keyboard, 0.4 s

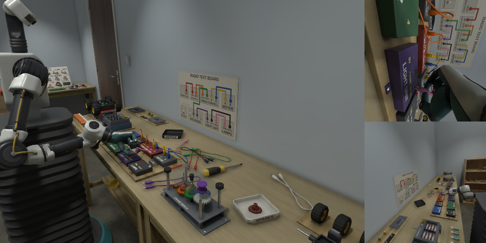R -217 474 1004, 66 59 -47, 62 -7 78, 0, tips 17 36 105, 19 56 107, 6 46 62, -10 44 56, -22 42 51. Base. Camera 533, -1 31 95, 100 3 0

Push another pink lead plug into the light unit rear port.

> a7 w3 thumb -1 -6 5 index -1 6 5 middle 0 0 -1 ring 0 -1 0 little 0 0 -1
